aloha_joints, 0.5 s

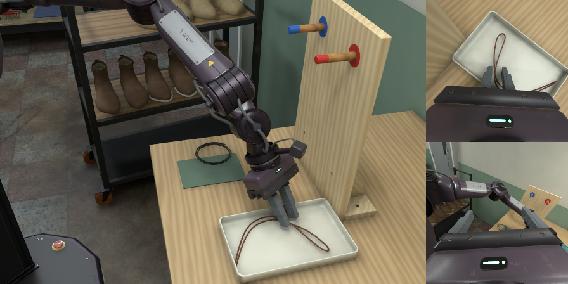R joints 58 32 -23 141 -63 1 -95, 314 76 1292, 10 98 -18, 95 -4 31, 110. L joints 90 30 -125 48 -33 8 -61, 757 326 878, 53 -2 -85, -4 -100 0, 21. Torso joints 740. Camera 1033 -237 1528, -52 61 -60, 76 64 0
[1.577, 0.521, -2.178, 0.839, -0.578, 0.144, -1.059, 0.19, 1.015, 0.558, -0.406, 2.460, -1.093, 0.014, -1.652, 1.00, 0.740]

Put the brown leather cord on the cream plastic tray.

[1.648, 0.568, -2.168, 0.931, -0.625, 0.117, -1.054, 0.24, 1.016, 0.558, -0.405, 2.462, -1.093, 0.014, -1.651, 1.00, 0.740]
